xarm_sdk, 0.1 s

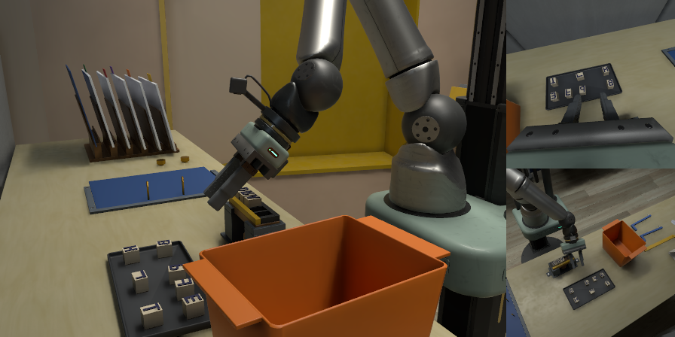R 501 48 124, 69 -12 -71, -17 -99 0, 35. Camera 703 679 360, -37 -88 -28, -92 39 -2
arm.set_servo_cartesian([500.7, 47.9, 124.0, 179.6, -44.7, -9.6])
arm.set_gripper_position(269)

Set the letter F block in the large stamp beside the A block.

arm.set_servo_cartesian([509.4, 54.6, 121.0, 180.3, -44.8, -0.6])
